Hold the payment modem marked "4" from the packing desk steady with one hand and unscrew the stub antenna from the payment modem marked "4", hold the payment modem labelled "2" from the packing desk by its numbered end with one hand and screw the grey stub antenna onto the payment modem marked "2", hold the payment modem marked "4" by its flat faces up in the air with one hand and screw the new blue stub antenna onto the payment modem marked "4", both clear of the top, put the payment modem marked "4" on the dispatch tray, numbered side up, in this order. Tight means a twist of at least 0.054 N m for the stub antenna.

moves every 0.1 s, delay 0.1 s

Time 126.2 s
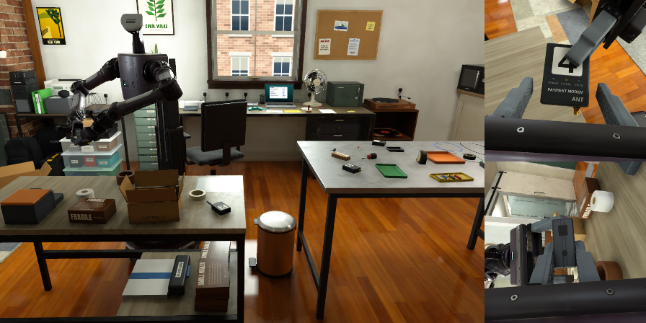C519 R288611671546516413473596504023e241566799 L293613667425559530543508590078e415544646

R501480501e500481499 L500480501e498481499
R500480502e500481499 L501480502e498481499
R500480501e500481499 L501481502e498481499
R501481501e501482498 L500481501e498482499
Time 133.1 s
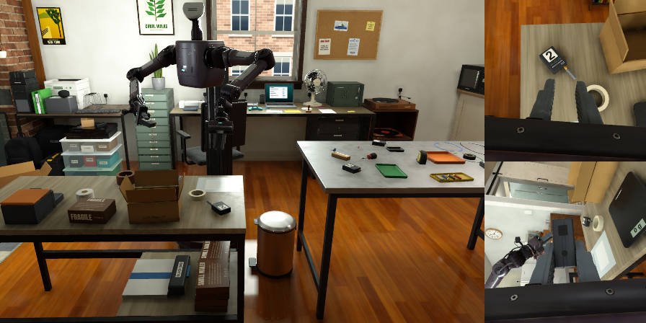C519 R370596706546516413473596504023e321549833 L474606616491576435401500514025e528513702

B434530499
B433530499
B433530500
B432530500
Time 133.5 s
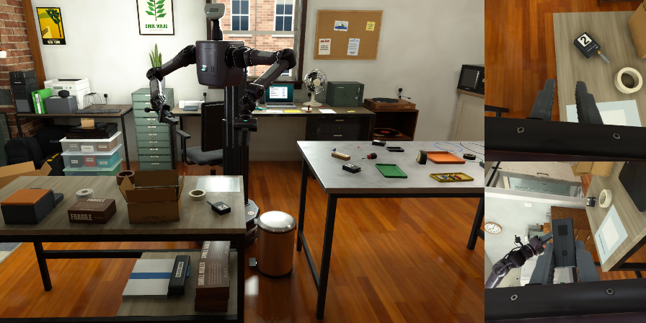C519 R400596719546516413473596504023e350549845 L503606628491576435401500514025e557513714

B432530500
B432530500
B432530499
B433530499
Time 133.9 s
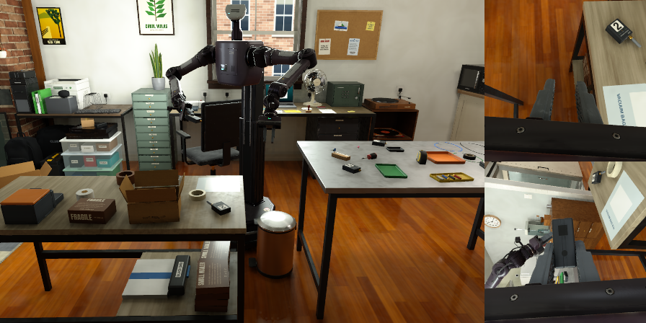C519 R430596732546516413473596504023e380549858 L533606641491576435401500514025e587513727

B434530500
B435529500
B436528499
B438527499
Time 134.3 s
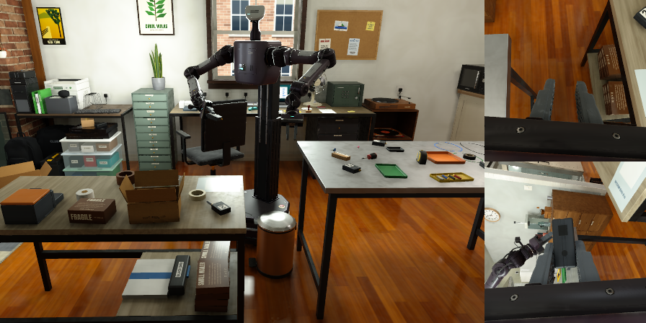C519 R456596743546516413473596504023e410549871 L559606652491576435401500514025e616513739

B439527500
B441526500
B444525500
B446524499
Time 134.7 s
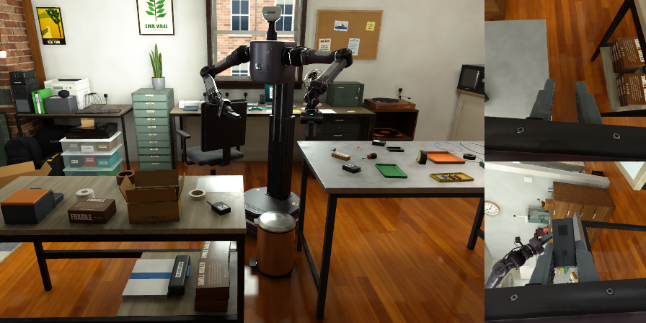C519 R486596756545516412473596504023e437549883 L589605665491576435401500514025e643513751

B449523499
B452522500
B455520500
B458518500
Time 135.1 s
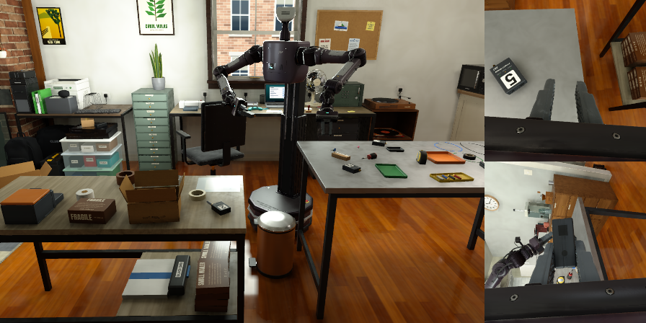C519 R508596765545516412473596504023e460549892 L611605674491576435401500514025e666513760

B461517500
B464516500
B468514499
B472513500
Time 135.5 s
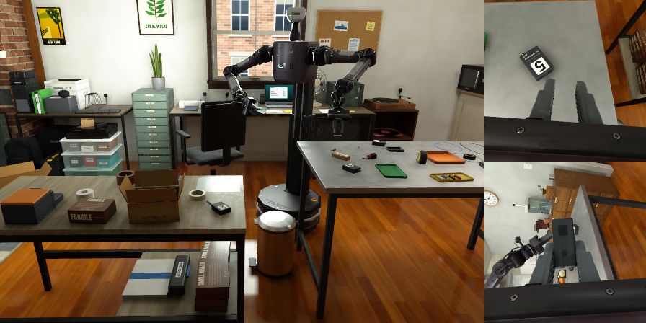C519 R525596773545516412473596504023e478549900 L628605682490576435401500515025e684513767

B475511500
B479509500
B484507500
B488506500
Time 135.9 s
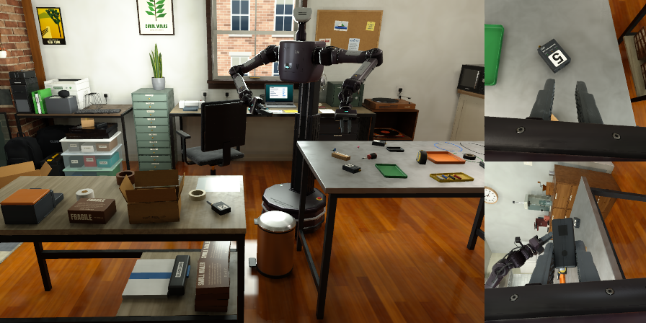C519 R535596777545516412473596504023e489549905 L638606686490576435401500515025e695513772

B491504500
hold
B499502500
B499507501
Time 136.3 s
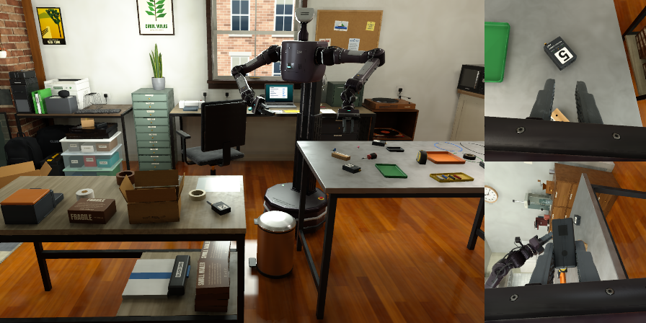C519 R538596778545516412473596504023e493549906 L641605687490576435401500515025e699513774

B498515503
B496524505
B495531507
B494538509
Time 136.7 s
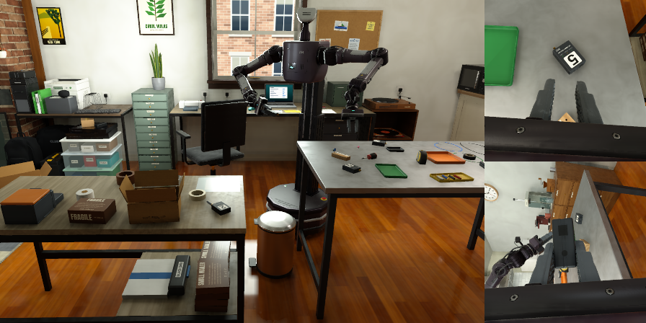C519 R545596773546516413474596504023e498549902 L648605683492576435401501513025e705513771

B493543510
B492548511
B492552512
B492556512
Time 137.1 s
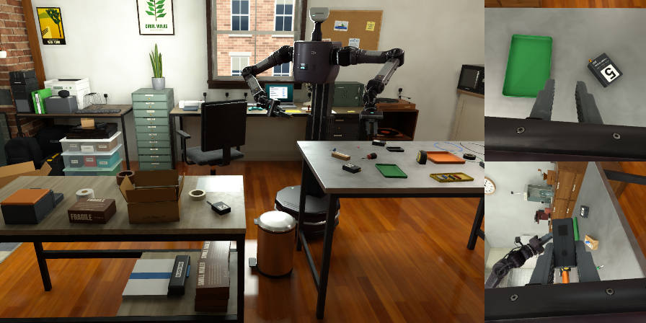C519 R565596760549516414473596503023e513549888 L672605673493576435401500510025e723513764

B491557512
B491558513
B491557514
B491556513
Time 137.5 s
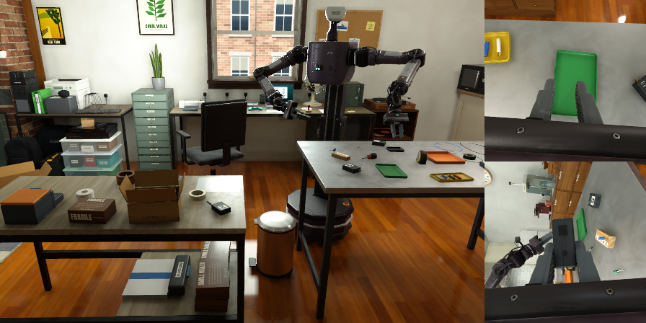C519 R591596743552516416473596502023e533549870 L701606661496576435400500506025e748513754

R499499502499500500500 B491553512
B492549511
B493545510
B494539509
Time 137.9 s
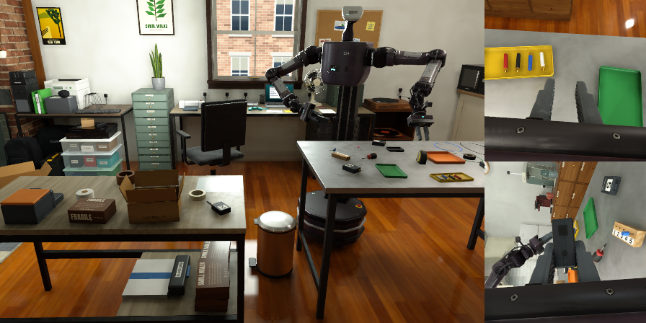C519 R613596731555516418473596501023e553549854 L725606653498576435400500503025e773513746

B495533507
B496526506
B497518504
B498510502
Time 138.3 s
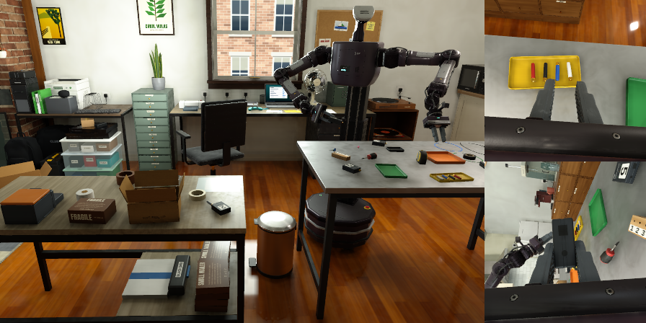C519 R630596722557516419473596500023e566549844 L744606646500576435400500501025e788513741

R498499503
hold
hold
hold
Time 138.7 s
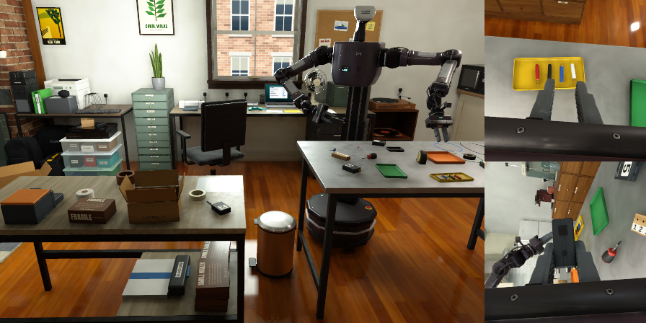C519 R631596722557516419473596500023e569549843 L745605646500576434400500500025e791513740

hold
hold
hold
hold
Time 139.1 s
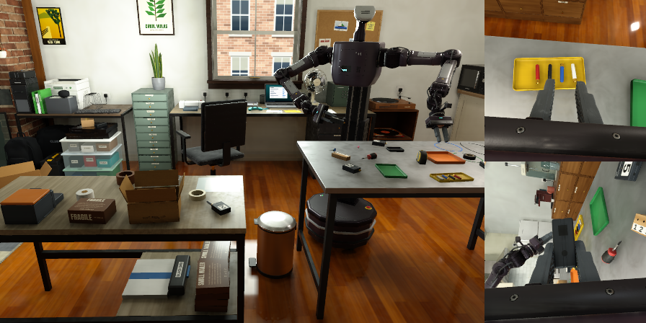C519 R631596722557516420473596500023e569549842 L746606646500576435400500500025e791513740

hold
hold
L500506500
L500515497500499500500
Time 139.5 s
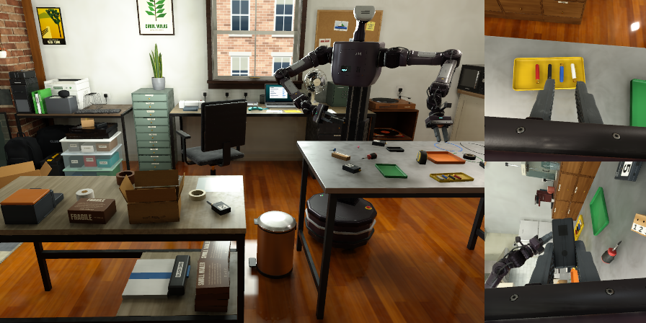C519 R631596722557516419473596500023e569549842 L746606646500576434400500500025e791513740

L500527494500498500500
R500499501 L500536492500497500500
L500541492500496500500
L500539492499497500500
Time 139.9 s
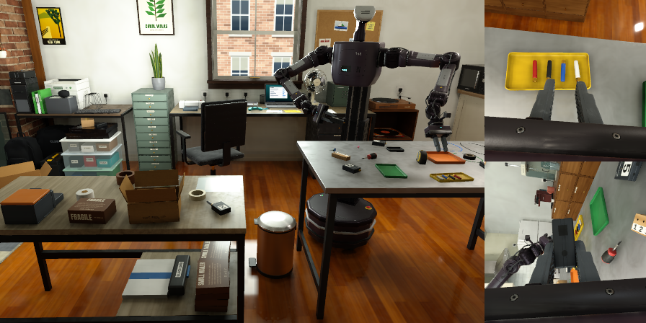C519 R631596722557516419473596500023e569549842 L746619642502576435400500497025e786516733

L500529494499498500500
L500517497500498500500
L500507500
hold
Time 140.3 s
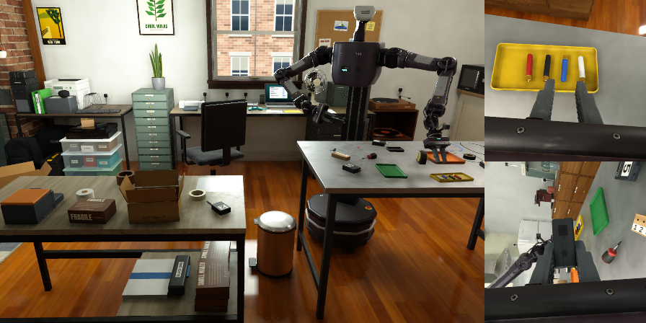C519 R631596722557516420473596500023e569549842 L746631639504576435400500494025e779522726

L500498502
hold
hold
hold
L500504497
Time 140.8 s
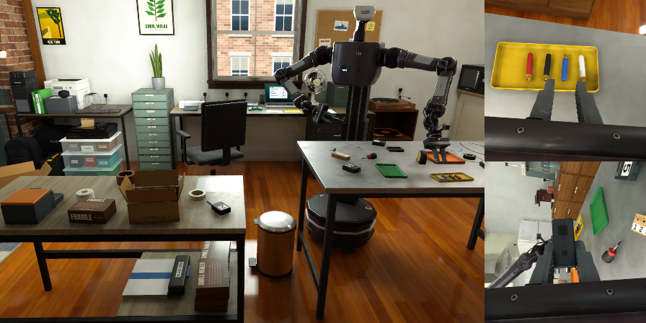C519 R631596722557516419473596500023e569549842 L746631640504576435400500493025e778523726

L501510492
L501517486500501500500
L501520482
L501520484
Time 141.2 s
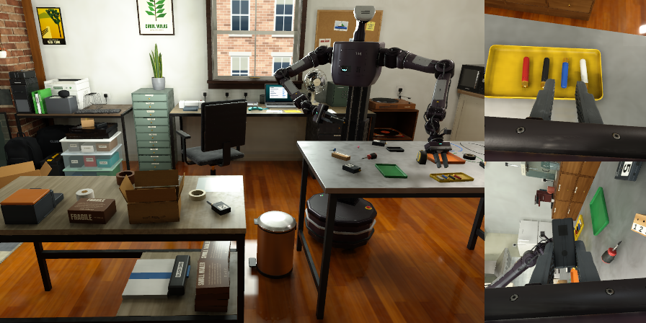C519 R631596722557516419473596500023e569549842 L746636636504576435400500494025e775526723

L500515487
L500510492
L500505495
hold
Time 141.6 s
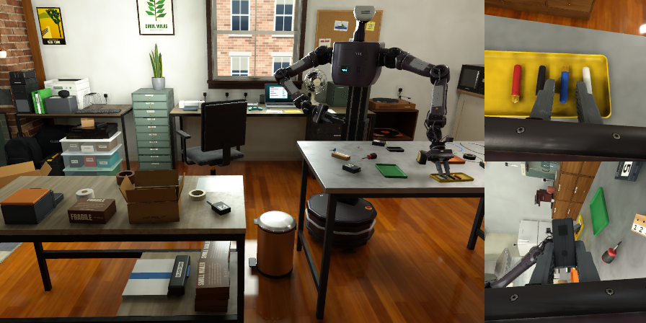C519 R631596722557516420473596500023e569549842 L746644629504576435400500494025e767532719

hold
L500499501
L500499501
hold
L500499501
L500500500
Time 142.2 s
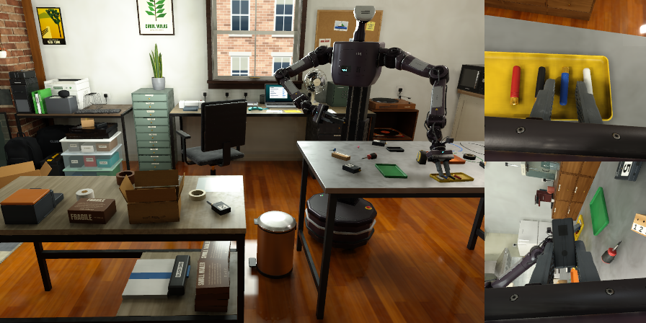C519 R631596722557516419473596500023e569549842 L746645628504576435400500494025e766533719

L500501499
L500501499
hold
hold
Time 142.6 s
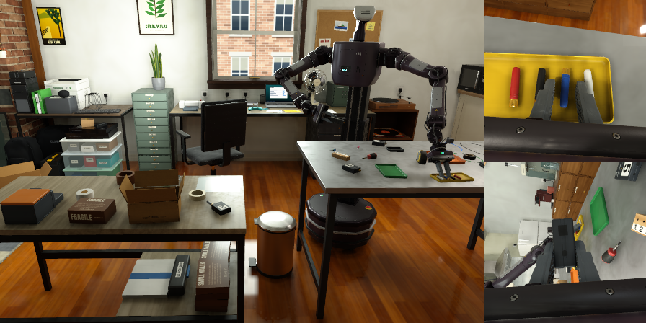C519 R631596722557516419473596500023e569549842 L747645627504576435400500494025e765534718

L500499502499500500475
hold
hold
hold
hold
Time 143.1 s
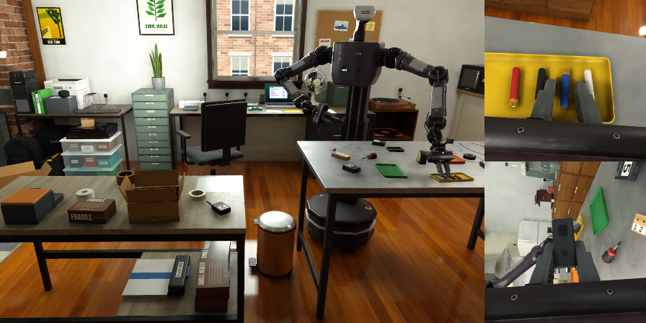C519 R631596722557516419473596500023e569549842 L747645627504575434400500494024e765534718

hold
hold
hold
R500497505501499497500 L499494501
R501495510503497493500 L499488501501500500500e501491498
